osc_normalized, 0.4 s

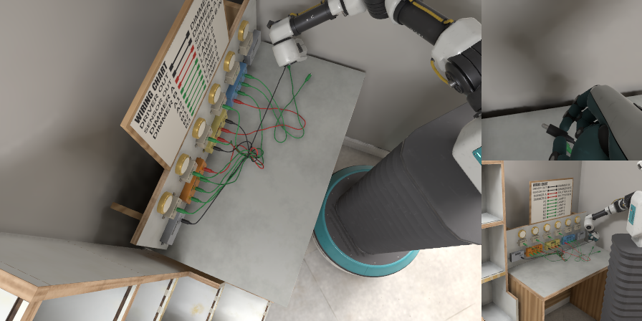R 150 -670 850, 18 -37 -91, -98 -14 -14, 2, tips 18 34 106, 19 57 108, 6 45 62, -10 43 56, -22 42 50. Base. Camera 581 -51 1985, -8 -28 -96, -89 46 -6

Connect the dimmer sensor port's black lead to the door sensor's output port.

[0.269, 0.034, -0.039, -0.039, -0.035, 0.528, 1.00, 0.000, 0.000, 0.000, 0.000, 0.000, 0.000, 0.000, 0.000, 0.000, 0.000, 0.000, 0.000, 0.000, 0.000, 0.000, 0.000, 0.000, 0.000]
